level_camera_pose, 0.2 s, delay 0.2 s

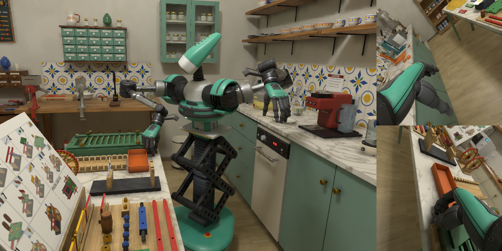R -172 481 1299, -1 100 -3, -44 -3 -90, 12, tips 15 31 124, 24 59 125, 6 57 126, -10 40 66, -21 39 60. L 340 236 1062, -1 100 -1, -19 1 98, 96, tips 15 12 123, 21 -106 124, 4 -106 125, -13 -107 122, -28 -104 102. Base. Camera 1366, 0 25 97, 100 -2 0
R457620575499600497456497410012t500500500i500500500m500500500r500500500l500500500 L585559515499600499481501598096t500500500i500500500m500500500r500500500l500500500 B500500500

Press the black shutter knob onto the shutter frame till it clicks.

R457615575499600497456497410000t502515495i499495499m500494497r500500497l501501497
